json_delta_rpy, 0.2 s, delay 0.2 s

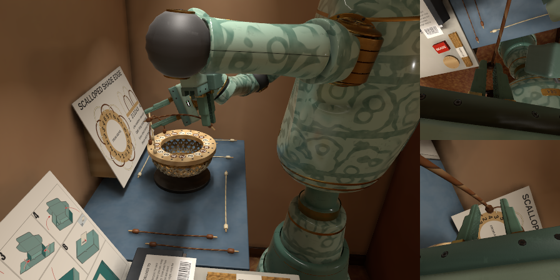R 488 130 287, 78 51 -36, 45 -7 89, 33. L 309 181 332, -20 5 -98, -27 -96 0, 12. Base. Camera 92 882 651, 26 -85 -46, -95 -30 3

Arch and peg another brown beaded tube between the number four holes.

{"right": {"position": {"x": 0.4, "y": 0.1, "z": -0.1}, "grip": 0.00}, "left": {"grip": 0.00}}
